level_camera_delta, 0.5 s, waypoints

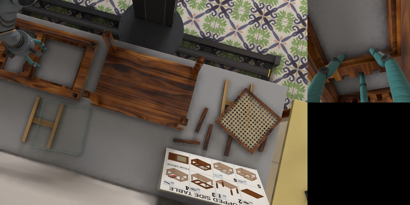R -563 1332 429, 0 100 0, 23 0 -97, 89. Base. Camera 1350, 0 99 15, 100 0 0

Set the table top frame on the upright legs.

R501501500500500500460
